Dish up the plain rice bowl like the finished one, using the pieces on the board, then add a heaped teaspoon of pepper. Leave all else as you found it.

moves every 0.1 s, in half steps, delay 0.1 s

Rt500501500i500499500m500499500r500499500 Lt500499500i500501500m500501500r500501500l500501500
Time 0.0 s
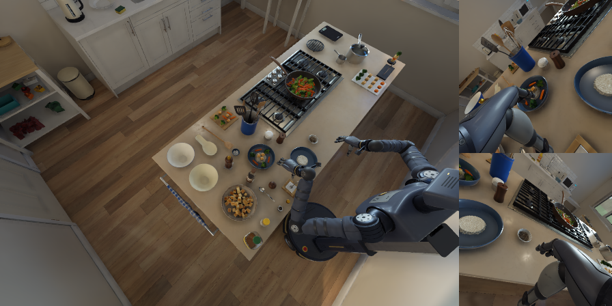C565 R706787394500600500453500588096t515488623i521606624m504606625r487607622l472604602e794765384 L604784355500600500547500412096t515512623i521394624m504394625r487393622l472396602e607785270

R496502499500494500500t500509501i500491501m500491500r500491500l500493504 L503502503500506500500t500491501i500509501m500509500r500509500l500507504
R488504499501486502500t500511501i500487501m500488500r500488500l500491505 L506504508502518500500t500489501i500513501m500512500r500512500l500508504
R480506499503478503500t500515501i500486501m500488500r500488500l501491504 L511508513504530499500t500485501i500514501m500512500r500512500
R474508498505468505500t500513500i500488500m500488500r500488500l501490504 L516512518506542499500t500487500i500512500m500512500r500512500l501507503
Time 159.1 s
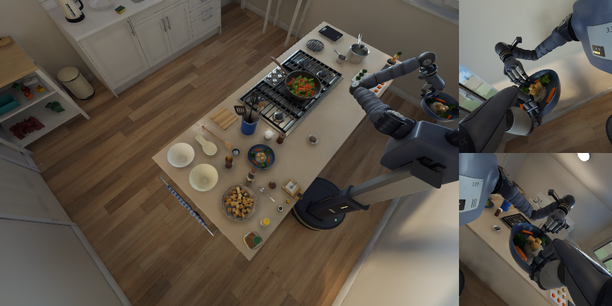C565 R825705413479597512416476548000t513539624i519553625m503554626r487559621l472549609e889711340 L784705438520597487420524555000t515458623i524444625m507444625r490457556l478458551e708723466

B500500564
B500500569
B500500573
L496498499 B500500577
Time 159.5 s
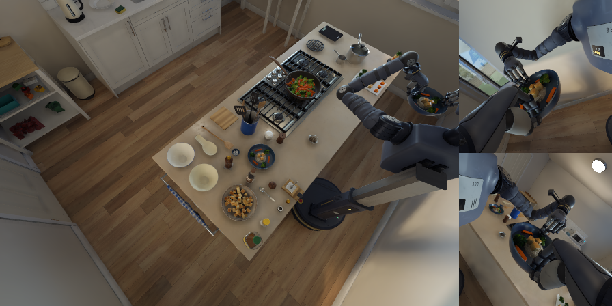C565 R808705427477597508407476529000t513539624i519553625m503554626r487559621l472549609e886711368 L763705443522597491410524536000t515458623i524444625m507444625r490457556l478458551e683723454

B500500579
B500500581
R499496498 B500500581
B500500581
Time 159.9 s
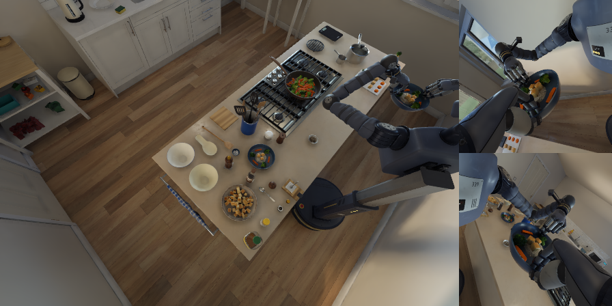C565 R788705437476597502403476508000t513539624i519553625m503554626r487559621l472549609e875711400 L740705442524597496404524516000t515458623i524444625m507444625r490457556l478458551e658723433

R500498498500500500500 B500500580
B500500578
B501500575
B501500571
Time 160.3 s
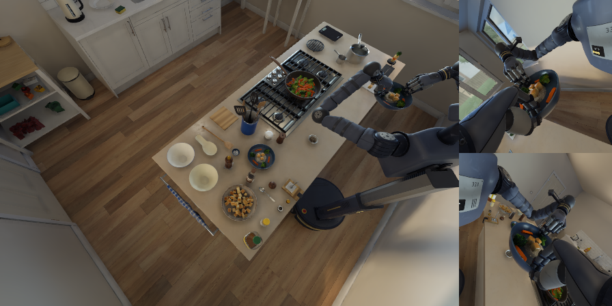C565 R764705443476597496404476485000t513539624i519553625m503554626r487559621l472549609e857711428 L716705437524597502403524493000t515458623i524444625m507444625r490457556l478458551e638723409

B500500566
B499500560
Lt502480491i498511496 B500500554
B500500547
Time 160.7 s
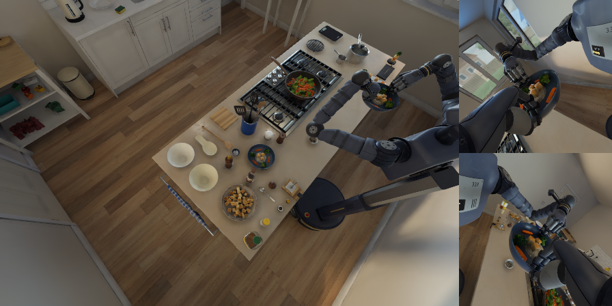C565 R743705443477597492409476466000t513539624i519553625m503554626r487559621l472549609e839711446 L697705427523597507407524473000t515458623i524444625m507444625r490457556l478458551e628723386

R504498499 B500500539
R504498501 L504498501 B500500531
B500500523
B500500515
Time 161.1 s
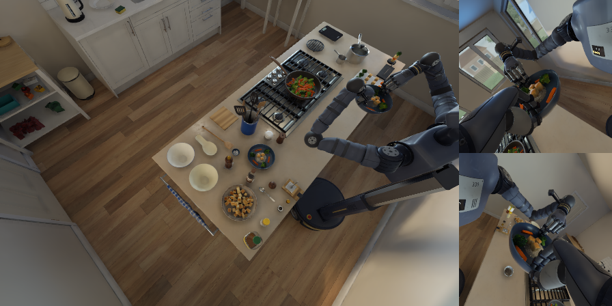C565 R734705442478597490412476458000t513539624i519553625m503554626r487559621l472549609e828711454 L690705423523597509409524465000t515458623i524444625m507444625r490457556l478458551e624723373

R504498499
hold
hold
hold
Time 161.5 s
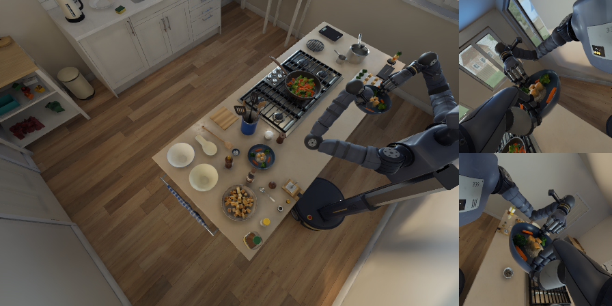C565 R734705442478597490413476457000t513539624i519553625m503554626r487559621l472549609e827711455 L690705422522597509410524464000t515458623i524444625m507444625r490457556l478458551e623723372

hold
hold
R494508492 L491508494
R487520487500502500500 L482520488
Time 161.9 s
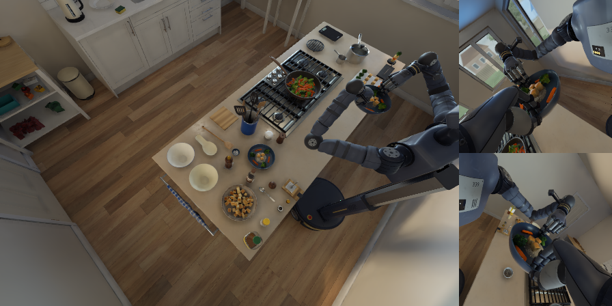C565 R733706441478597490413476458000t513539624i519553625m503554626r487559621l472549609e827711455 L689706422522597509410524465000t515458623i524444625m507444625r490457556l478458551e623724371

R476536478 L472536479
R468548470500504498500 L463550475500502500500
R458562461500506498500 L452564468500506500500
R452572458500506500500 L445572465500506500500
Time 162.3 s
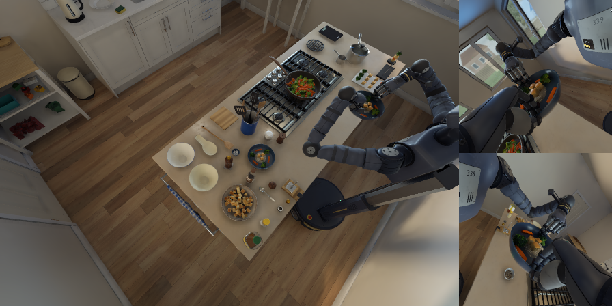C565 R726717436478597490412476460000t513540624i519553626m503554626r487559621l472549609e825716455 L682717417523597509409525466000t515458623i524444625m507444625r490457556l478458551e620731359

R451576456500506500500 L443574464500506500500
R451576456500506500500 L445576465500506502500
R451576456500506500500 L447576465498506501500
R450576458500506500500 L447576465498506501500
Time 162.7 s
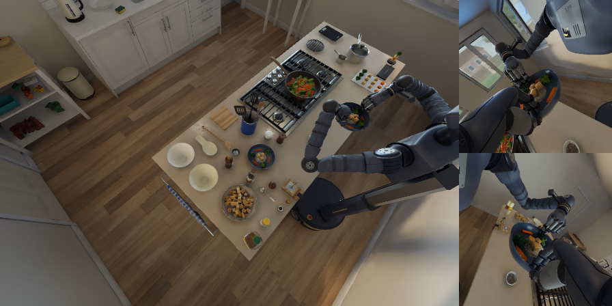C565 R715734426478597491410476463000t513540624i519553626m503554626r487559621l472549609e818725456 L670734410523597507408525470000t515457623i524444625m507444625r490457556l478458551e619738340

R451576456500506500500 L445574465500506500500
R451576456500506500500 L445574465500506500500
R451576456502506500500 L447576465500506502500
R450576458502506500500t503522491r500498499 L447576465500504502500
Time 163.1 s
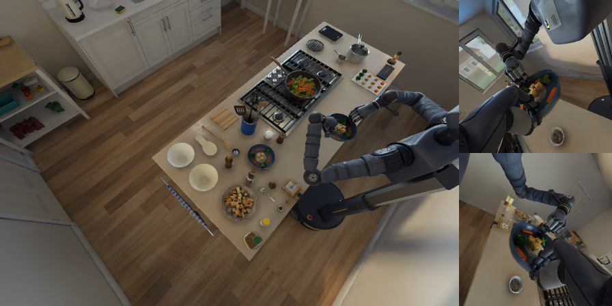C565 R702753416478597492409476467000t513540624i519553626m503554626r487559621l472549609e808735454 L656753401524597507407525474000t515457623i524443625m507444625r490457556l478458551e621739324

R450576458500506502500 L446574467500504502500
R451576456500508500500 L446574467500506502500
R451576456500508500500 L447574465500506502500
R451576456500506500500 L447574465500506500500
